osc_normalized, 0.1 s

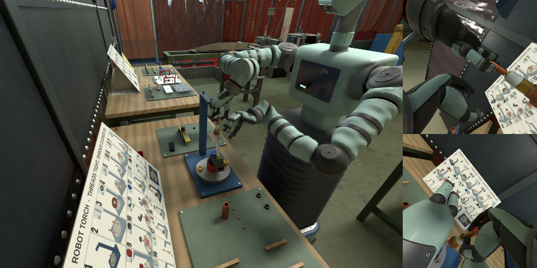R 522 16 285, 1 -2 -100, 100 7 0, 7, tips 13 25 90, 16 50 91, 5 38 53. L 515 98 283, 75 37 -55, -49 -25 -84, 35, tips 13 -16 105, 20 -63 105, 5 -63 105. Base. Camera 781 568 624, -28 -79 -55, -95 32 1

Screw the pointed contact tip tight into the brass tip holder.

[0.000, 0.000, 0.000, -0.004, 0.001, 0.327, 0.81, 0.000, 0.000, 0.000, 0.000, 0.000, 0.000, 0.000, 0.000, 0.000, 0.000, 0.000, 0.000, 0.000, 0.000, 0.000, 0.14, 0.000, 0.000, 0.000, 0.000, 0.000, 0.000, 0.000, 0.000, 0.000, 0.000, 0.000, 0.000]
